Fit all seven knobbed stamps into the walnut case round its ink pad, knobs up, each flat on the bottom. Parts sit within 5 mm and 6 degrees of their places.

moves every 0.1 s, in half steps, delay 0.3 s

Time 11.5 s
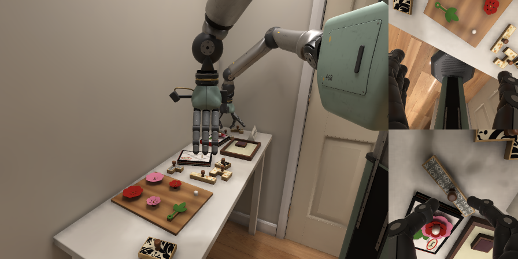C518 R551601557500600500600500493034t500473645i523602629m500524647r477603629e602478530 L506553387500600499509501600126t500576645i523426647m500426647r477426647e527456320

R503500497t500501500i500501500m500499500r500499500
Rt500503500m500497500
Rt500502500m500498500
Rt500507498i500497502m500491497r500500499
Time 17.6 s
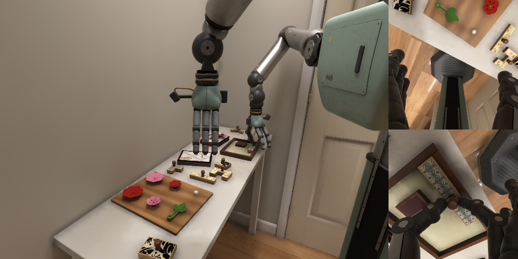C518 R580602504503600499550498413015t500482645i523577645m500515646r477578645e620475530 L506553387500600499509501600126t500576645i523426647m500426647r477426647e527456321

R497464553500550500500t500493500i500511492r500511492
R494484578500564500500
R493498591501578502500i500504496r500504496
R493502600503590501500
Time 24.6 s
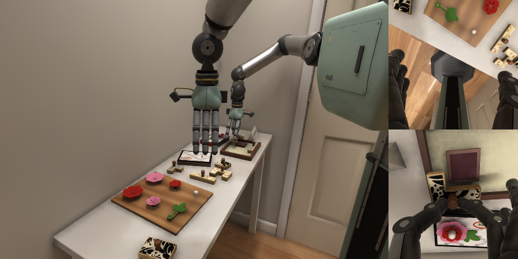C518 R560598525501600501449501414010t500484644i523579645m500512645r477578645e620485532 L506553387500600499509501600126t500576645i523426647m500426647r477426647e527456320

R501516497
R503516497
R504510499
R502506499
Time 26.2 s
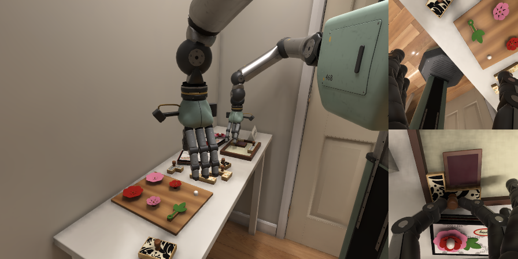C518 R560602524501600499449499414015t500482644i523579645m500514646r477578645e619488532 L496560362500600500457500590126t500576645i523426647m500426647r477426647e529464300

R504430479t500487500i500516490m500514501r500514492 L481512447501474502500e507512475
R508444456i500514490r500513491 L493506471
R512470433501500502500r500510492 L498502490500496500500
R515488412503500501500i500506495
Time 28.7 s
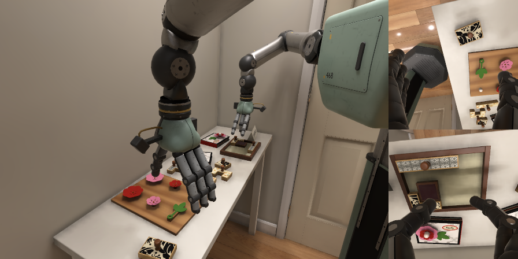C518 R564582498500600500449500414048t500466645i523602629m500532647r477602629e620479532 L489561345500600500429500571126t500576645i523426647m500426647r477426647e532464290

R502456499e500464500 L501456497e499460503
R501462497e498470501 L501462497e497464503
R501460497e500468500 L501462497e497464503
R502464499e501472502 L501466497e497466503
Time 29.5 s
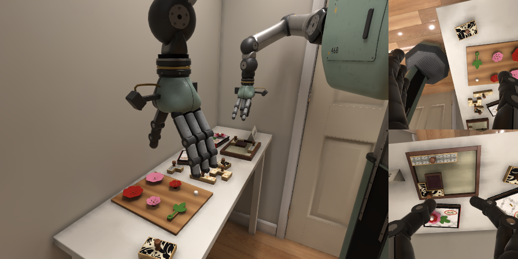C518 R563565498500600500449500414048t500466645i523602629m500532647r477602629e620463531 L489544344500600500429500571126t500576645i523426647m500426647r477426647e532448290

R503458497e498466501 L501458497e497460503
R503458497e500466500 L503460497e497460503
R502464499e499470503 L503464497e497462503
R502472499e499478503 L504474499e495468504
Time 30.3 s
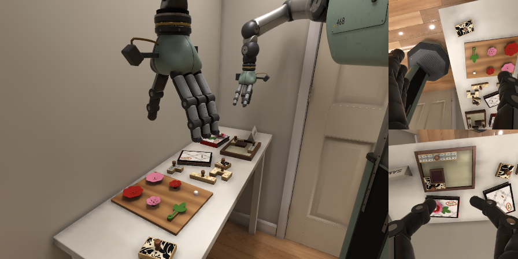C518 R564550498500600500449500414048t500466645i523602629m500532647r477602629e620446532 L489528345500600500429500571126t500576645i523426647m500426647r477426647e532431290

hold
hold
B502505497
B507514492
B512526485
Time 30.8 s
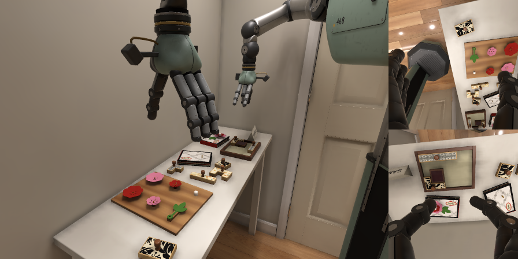C518 R563550498500600500449500414048t500466645i523602629m500532647r477602629e620446532 L489528345500600500429500571126t500576645i523426647m500426647r477426647e532431290

B517536479
B520544475
B524552471
B526556469
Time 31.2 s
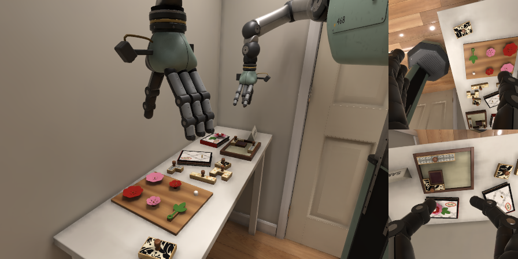C518 R564550495500600500447500415048t500466645i523602629m500532647r477602629e620447526 L485527344500600500431500573126t500576645i523426647m500426647r477426647e526431286

B528559466
B528558466
B527556467
B525552470
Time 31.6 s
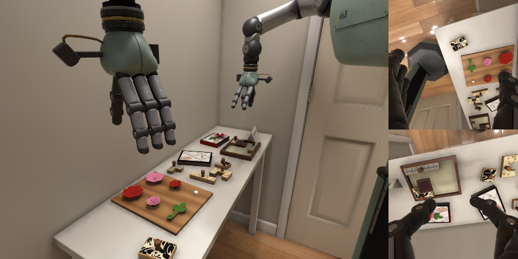C518 R560550476500600500439500421048t500466645i523602629m500532647r477602629e619447501 L467528333500600500438500579126t500576645i523426647m500426647r477426647e500431272

B523547473
B519539477
B513528483
B508519489
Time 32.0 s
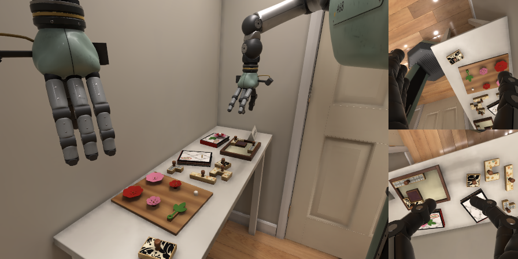C518 R555550462500600500432501426048t500466645i523602629m500532647r477602629e617446484 L451528327500600500445500584126t500576645i523426647m500426647r477426647e482431265

hold
hold
hold
hold
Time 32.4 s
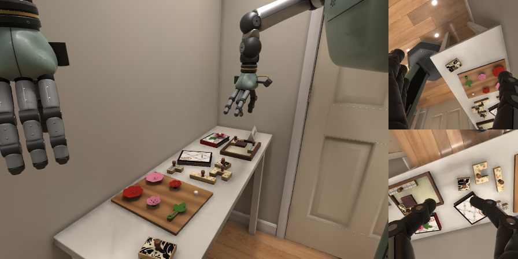C518 R551550453501600501428501430048t500466645i523602629m500532647r477602629e615446471 L440528324500600500450500587126t500576645i523426647m500426647r477426647e468431260

hold
hold
hold
hold
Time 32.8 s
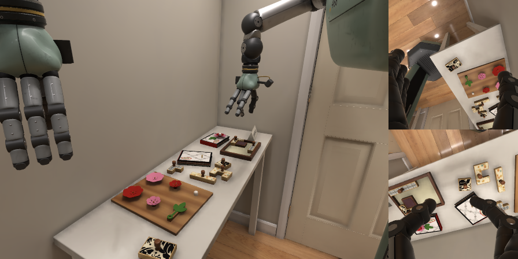C518 R553550454500600500428500430048t500466645i523602629m500532647r477602629e615446472 L441528325500600500450500587126t500576645i523426647m500426647r477426647e468431260

L504498499
hold
R499500496
R482504483500496500500
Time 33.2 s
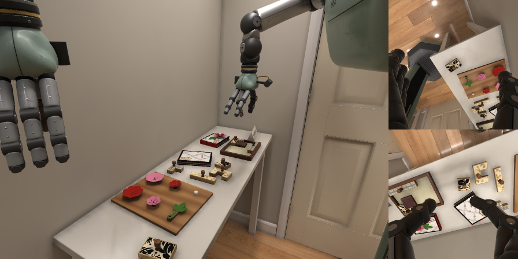C518 R552550453500600500428501430048t500466645i523602629m500532647r477602629e615446472 L440528324500600500450500587126t500576645i523426647m500426647r477426647e468431260

R471508472500492500500
R474508475500492500500
R481506482500494500500e481560504
R485502484501494502500e475528504
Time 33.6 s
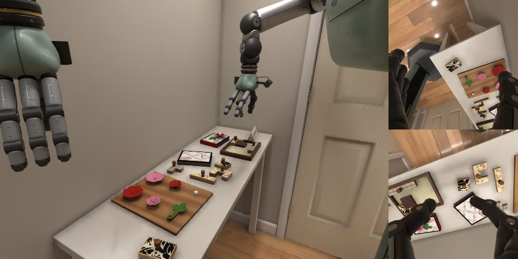C518 R550551451500600500430500429048t500466645i523602629m500532647r477602629e613457473 L440528325500600500450500587126t500576645i523426647m500426647r477426647e468431261

R484502482501494502500e471520504
R484502482502494499500e470516507 L502498496
R485502486502494499500e470506507
R486502488500494500500e474502505
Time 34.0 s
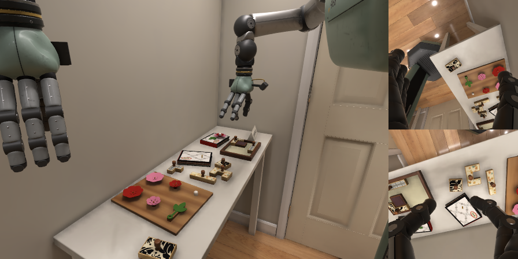C518 R546552448500600500433500426048t500466645i523602629m500532647r477602629e611464473 L440528325500600500450500587126t500576645i523426647m500426647r477426647e468431261

R488502487500494500500e475506504
R488502487500494500500e472506503
R486502485501496502500
R472508473501490502500e452514503
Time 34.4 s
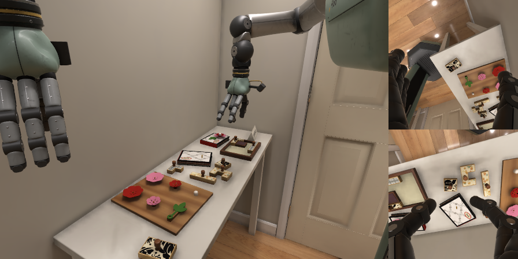C518 R542553445500600500436500423048t500466645i523602629m500532647r477602629e605466474 L440528325500600500450500587126t500576645i523426647m500426647r477426647e468431260

R447518449500478500500e410522503
R427522435500470500500e382522499
R422524426500466500500e373518490
R427526425500464500500e373506480
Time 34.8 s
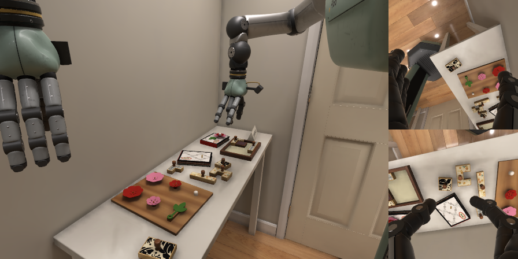C518 R537555440500600500442500419048t500466645i523602629m500532647r477602629e593469475 L441528325500600500450500587126t500576645i523426647m500426647r477426647e468431260

R431526424501464502500e374494472
R435524423501464502500e375482463
R436524421500462500500e375476453
R437526419500460500500e384482445
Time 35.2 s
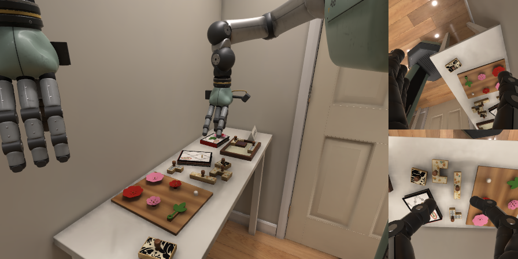C518 R520561425501600500464500407048t500466645i523602629m500532647r477602629e566470472 L440528325500600500450500587126t500576645i523426647m500426647r477426647e468431260

R442528419500460500500e400502440
R445528413498460501500e411516434
R451528412498460501500
R457528410498462501500
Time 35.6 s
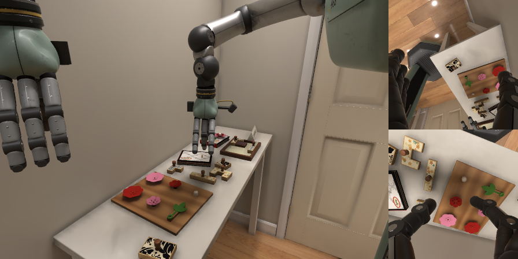C518 R507566411501600501489501401048t500466645i523602629m500532647r477602629e546467464 L440528324500600500450500587126t500576645i523426647m500426647r477426647e468431260

R462530406498462501500
R465530406501464502500
R465530406501464502500
R463534408500466500500e449520408
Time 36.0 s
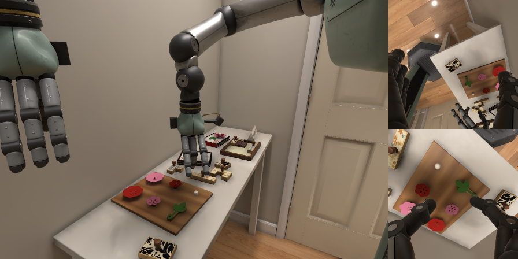C518 R494574389501600500523500403048t500466645i523602629m500532647r477602629e524473444 L440528324500600500450500587126t500576645i523426647m500426647r477426647e468431260

R459538411498468501500e456516408
R455542416498472501500
R453544423498474501500e475536406
R458540434501478502500e484536412
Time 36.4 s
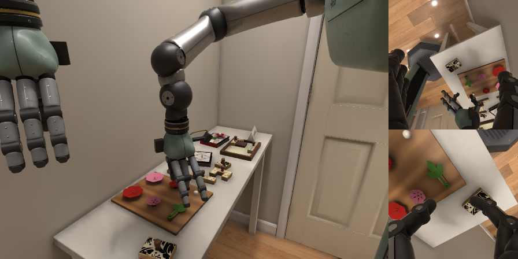C518 R486582369501600500547500412048t500466645i523602629m500532647r477602629e512477424 L440528324500600500450500587126t500576645i523426647m500426647r477426647e468431260

R468530451501484502500
R482516473498492501500
R494506492
hold
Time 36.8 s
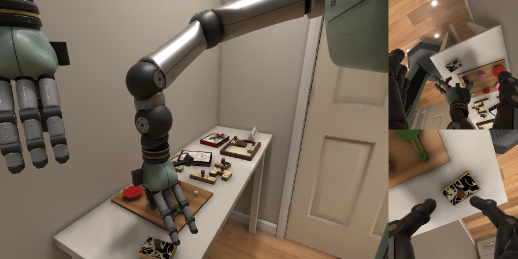C518 R475591353501600501563500422048t500466645i523602629m500532647r477602629e508484406 L440528324500600500450500587126t500576645i523426647m500426647r477426647e468431260

hold
hold
hold
hold
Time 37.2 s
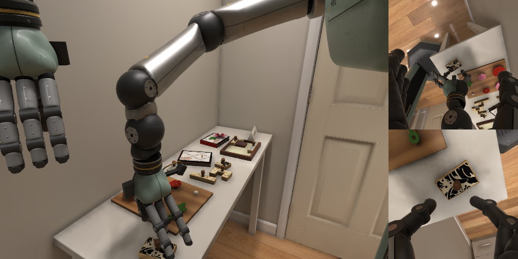C518 R474593351500600500564500423048t500466645i523602629m500532647r477602629e508484404 L440528324500600500450500587126t500576645i523426647m500426647r477426647e468431260

hold
R504500502
R504500505
hold
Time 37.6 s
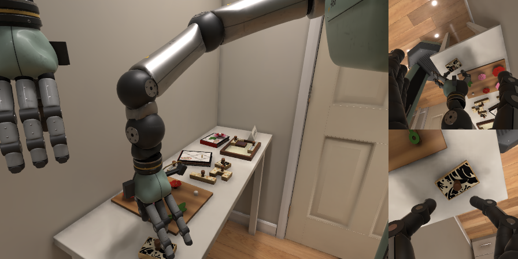C518 R474593351500600500564500423048t500466645i523602629m500532647r477602629e508484404 L440528324500600500450500587126t500576645i523426647m500426647r477426647e468431260

hold
hold
R509512498t500503500m500497500
R514530495t500506500m500493500
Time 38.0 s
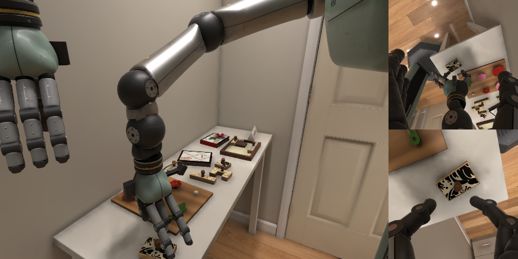C518 R474593351500600500564500423048t500466645i523602629m500532647r477602629e508484405 L440528324500600500450500587126t500576645i523426647m500426647r477426647e468431260

R514544495501500502500t500510500m500490500
R511548494t500511500m500488500
R508540497t500511500m500488500
R504524499t500511500m500493500
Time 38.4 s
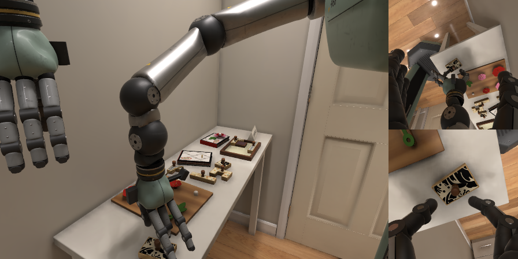C518 R475599351500600500564500423038t500470645i523602629m500526647r477602629e509488403 L440528324500600500450500587126t500576645i523426647m500426647r477426647e468431260

R502512503t500504500m500495500
Rt500504500m500496500
Rt500501500m500498499
Rt500504499i500499502m500493498r500498502
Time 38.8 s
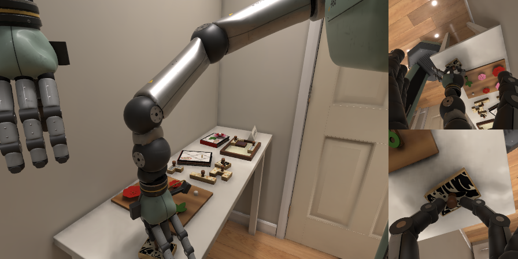C518 R476605350500600501564501423017t500482645i523602629m500516647r477602629e510492400 L440528324500600500450500587126t500576645i523426647m500426647r477426647e468431260

R503498500500502500500t500508497i500496503m500487495r500494505
Rt500511496i500494505m500484493
Ri500494505m500486494r500494505
Ri500494505r500494505
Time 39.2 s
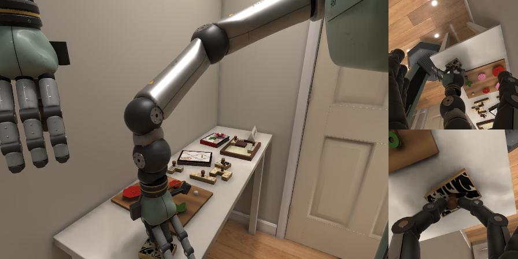C518 R476605350500600500564501423012t500483645i523601630m500512646r477601631e511492400 L440528324500600500450500587126t500576645i523426647m500426647r477426647e468431260

Ri500493505r500493505
Ri500493505r500493505
R503494500i500493504r500493504
R503474500i500493504r500493504
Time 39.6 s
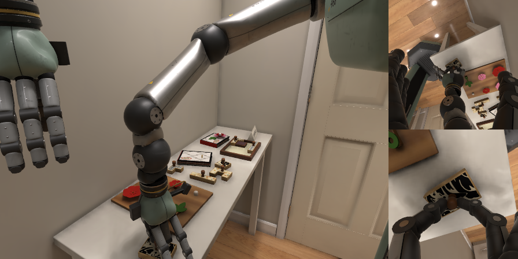C518 R476605350500600500564500423010t500484644i523594636m500512646r477593637e511492400 L440528324500600500450500587126t500576645i523426647m500426647r477426647e468431260

R502448503i500493504r500494504
R505422506i500493504r500494503
R508408514i500493504
R518418534e496448555
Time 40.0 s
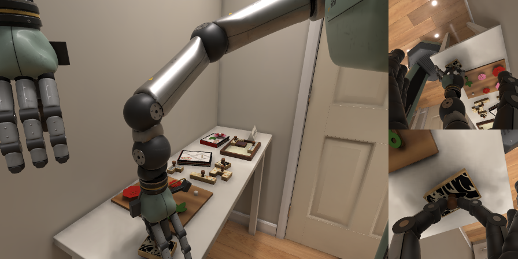C518 R476600350500600500564501423010t500484644i523586641m500512646r477585642e510489402 L440528324500600500450500587126t500576645i523426647m500426647r477426647e468431260

R529442553500502500500i500496502r500497501e506458568
R542470576
R548488594
R551496599499502498500
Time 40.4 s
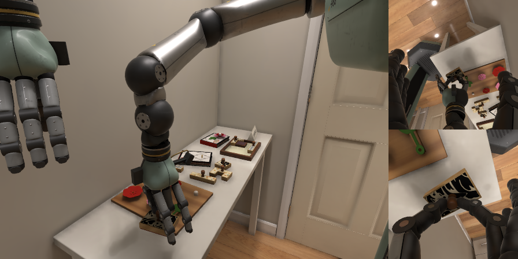C518 R479584356499600500563501422010t500484644i523579645m500512646r477580644e509479414 L440528324500600500450500587126t500576645i523426647m500426647r477426647e468431260

R551498599500504500500
R552500596
R551500599502502499500
R551498599500504497500e560480577
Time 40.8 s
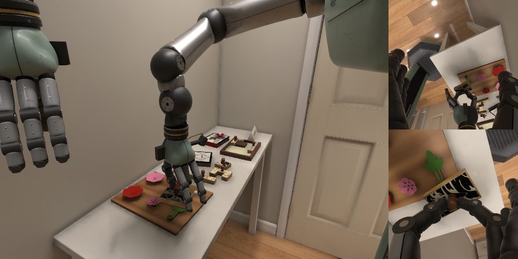C518 R489582374499600500562500422010t500484644i523578645m500512646r477579644e515477430 L440528324500600500450500587126t500576645i523426647m500426647r477426647e468431260

R552498596
R553498598500502500500
R550500597500504500500
R553500601
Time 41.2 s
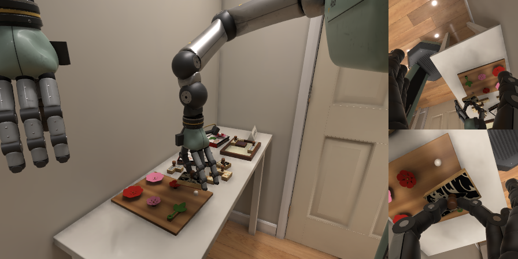C518 R501582398500600500560500420010t500484644i523578645m500512646r477579644e532474453 L440528324500600500450500587126t500576645i523426647m500426647r477426647e468431260

R552498596500502500500
R551498599502504499500e588480547
R553498598e587478540
R551498594500504500500e590482533
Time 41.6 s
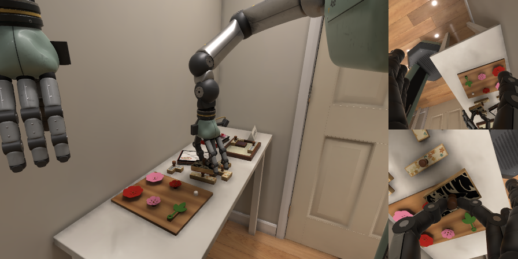C518 R512582419499600500558500419010t500484644i523578645m500512646r477579644e552471466 L440528324500600500450500587126t500576645i523426647m500426647r477426647e468431260

R553498598500504500500e593484528
R550498597e587486520
R552498596502502499500e584488515
R552498596502504499500e573490508
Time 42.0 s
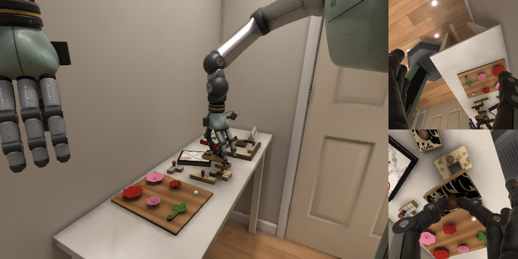C518 R523582441499600500556500417010t500484644i523578645m500512646r477579644e572467474 L440528324500600500450500587126t500576645i523426647m500426647r477426647e468431260

R551498595e568490504
R550498597501504502500
R551498594
R553498598502504499500
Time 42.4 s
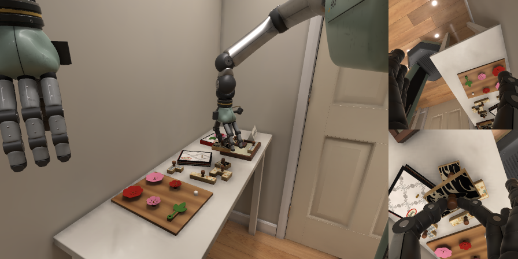C518 R534582462499600501555501416010t500484644i523578645m500512646r477579644e590464476 L440528325500600500450500587126t500576645i523426647m500426647r477426647e468431260

R549498593
R549498593500502500500
R549498593500502500500
R545502586
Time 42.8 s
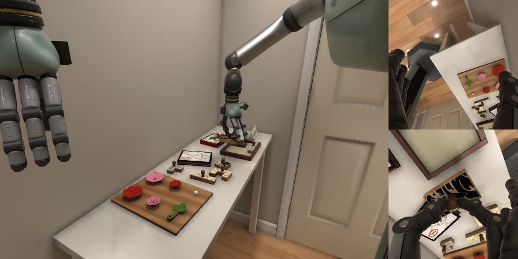C518 R545583483499600501553501415010t500484644i523578645m500512646r477579644e602463475 L441528325500600500450500587126t500576645i523426647m500426647r477426647e468431260

R538512571503502500500
R528534547
R515552524500502500500
R506552508
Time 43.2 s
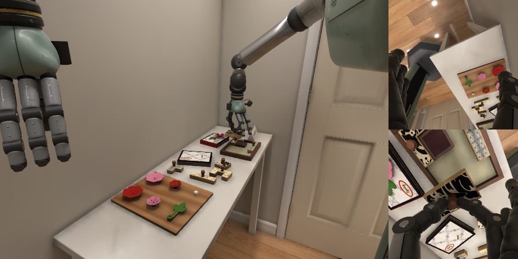C518 R555584502499600501552501414010t500484644i523578645m500512646r477579644e605464475 L440528325500600500450500587126t500576645i523426647m500426647r477426647e468431260

R503540500
R500518497
hold
R502498496
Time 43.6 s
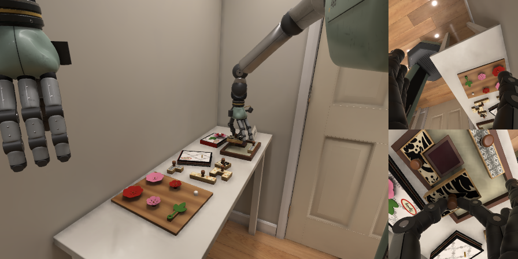C518 R556595506499600500551501414010t500484644i523578645m500512646r477579644e599468475 L440528325500600500450500587126t500576645i523426647m500426647r477426647e468431260

hold
hold
hold
hold
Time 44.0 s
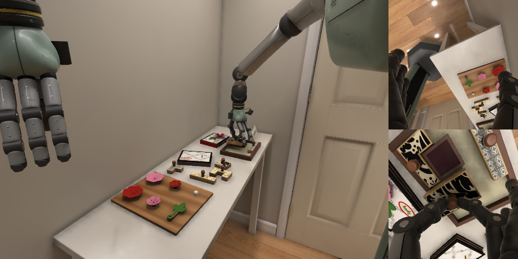C518 R557596506499600501551501414010t500484644i523578645m500512646r477579644e598468475 L441528325500600500450500587126t500576645i523426647m500426647r477426647e468431260

hold
R499494496
hold
hold
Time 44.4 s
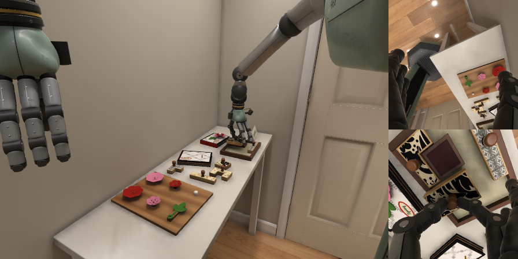C518 R556596506499600501551501414010t500484644i523578645m500512646r477579644e598468475 L440528325500600500450500587126t500576645i523426647m500426647r477426647e468431260

hold
R504502495
R506506491
R507508492497500500500
R504510495
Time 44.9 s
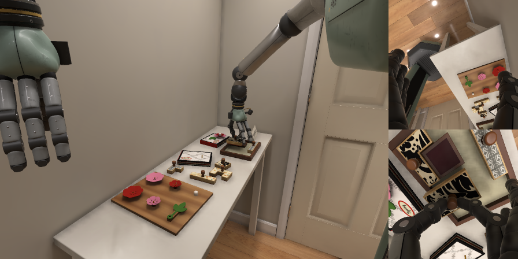C518 R556596505499600501551501414010t500484644i523578645m500512646r477579644e598468475 L440528325500600500450500587126t500576645i523426647m500426647r477426647e468431260

R500514497
R500520497
R502520499
R501514502
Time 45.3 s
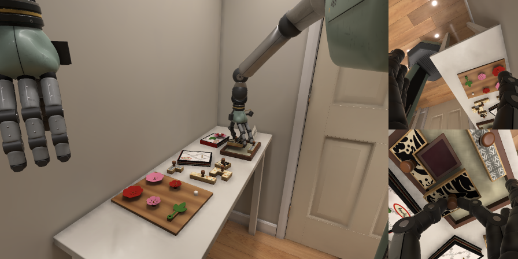C518 R557598504499600499551500414010t500484644i523578645m500512646r477579644e597469475 L440528325500600500450500587126t500576645i523426647m500426647r477426647e468431260

R500508500
hold
R502500499
R502498499
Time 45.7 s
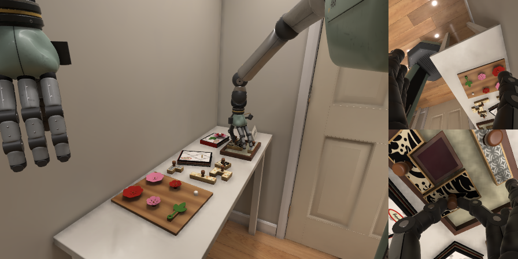C518 R557603505499600499551500414010t500484644i523578645m500512646r477579644e594472475 L440528325500600500450500587126t500576645i523426647m500426647r477426647e468431260

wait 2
Rt500507497m500490496r500499501
R502500499t500502499m500497499r500499500
Rt500499500m500501500r500500499
Rr500501500
R502498496t500499500r500501500
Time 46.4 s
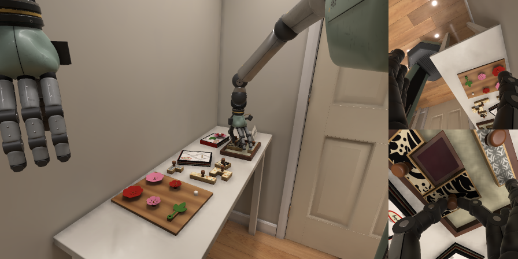C518 R557603505499600499551500414011t500484644i523578645m500513646r477578645e594472475 L440528325500600500450500587126t500576645i523426647m500426647r477426647e468431260

R502492496t500499500m500501500
R502472499t500497500m500503500
R500452497500498500500t500492500i500508496m500509500r500507496
R495442486500488500500t500489500i500514492m500512500r500514492
R488444474500476500500t500487500i500516491m500513500r500514492
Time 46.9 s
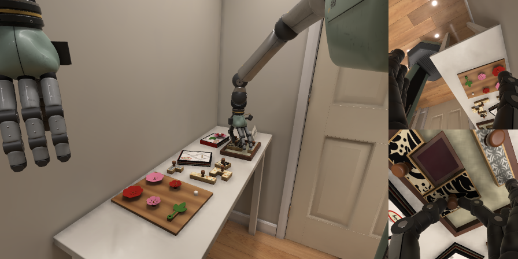C518 R557601505499600500551500414015t500482644i523578645m500514646r477579645e595471475 L440528325500600500450500587126t500576645i523426647m500426647r477426647e468431260

R474462452500466500500t500489500i500513491m500512500r500513491
R463482430500456500500t500493500i500512491r500511491
R455498416500444500500i500505495r500509493
R452504409500438497500i500503497
